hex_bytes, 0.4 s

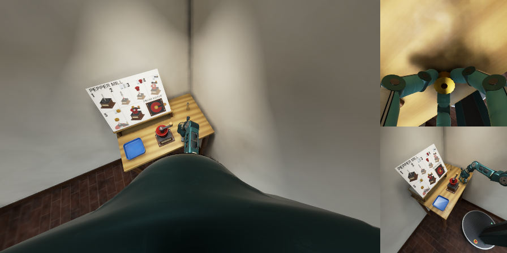R -37 859 409, 0 100 0, 70 0 -72, 21, tips 0 -17 152, 17 10 151, -17 10 152. Base. Camera 875, 0 87 50, 100 0 0

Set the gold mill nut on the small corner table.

7F78008107FB7F4802EE98007318638DB88788C71C88C889800800800
